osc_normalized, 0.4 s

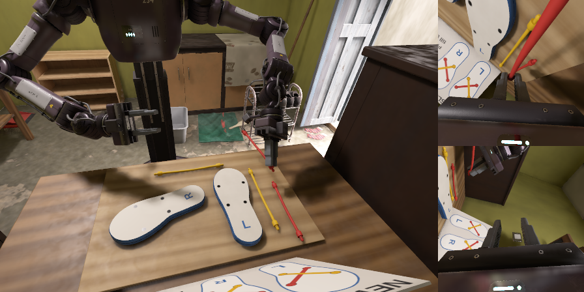R 521 -4 212, 46 86 23, -44 0 90, 36. L 630 303 95, 69 -24 -69, -25 81 -53, 12. Camera 1031 9 511, -75 25 -61, 29 96 3

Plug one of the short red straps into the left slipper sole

[0.005, 0.027, -0.014, 0.024, -0.124, 0.014, 0.35, -0.210, -0.170, 0.074, -0.323, 0.254, 0.196, 1.00]
